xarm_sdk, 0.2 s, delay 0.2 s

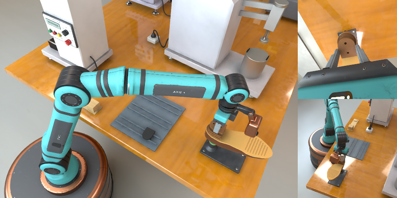R 818 184 187, 0 -1 -100, 34 94 0, 50. Base. Camera 662 -421 1001, -15 63 -76, 97 25 1
arm.set_servo_cartesian([817.9, 183.9, 186.8, -179.8, 0.2, 160.4])
arm.set_gripper_position(387)
base.move(0.0, 0.0, 0.0)

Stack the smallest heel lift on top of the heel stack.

arm.set_servo_cartesian([818.2, 184.2, 173.8, -179.8, 0.2, 160.4])
arm.set_gripper_position(312)
base.move(0.1, 0.0, 0.0)
